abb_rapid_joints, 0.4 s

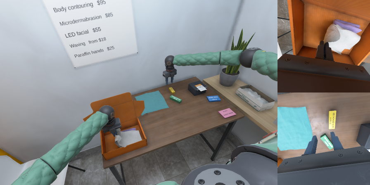R joints 75 33 -88 76 79 -81 41, 924 -193 142, 0 0 -100, 4 -100 0, 42. L joints 57 67 -77 114 71 -79 43, 647 394 113, 0 0 -100, -8 -100 0, 3. Torso joints 812. Base. Camera 100 354 856, 74 -22 -64, -38 -92 -12
T_ROB_R: MoveAbsJ [75.3,33.0,-88.0,75.5,79.3,-80.6,41.1], vmax, fine, tool0;
T_ROB_R: g_MoveTo 41.8;
T_ROB_L: MoveAbsJ [56.8,67.0,-76.9,114.0,70.5,-79.0,42.6], vmax, fine, tool0;
T_ROB_L: g_MoveTo 3.1;
Set_torso [811.6];
Set_base [0.0,0.0,0.0];

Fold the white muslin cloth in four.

T_ROB_L: MoveAbsJ [56.8,67.0,-76.8,114.1,70.5,-79.1,42.7], vmax, fine, tool0;
T_ROB_L: g_MoveTo 0.0;
Set_base [0.0,0.1,0.0];
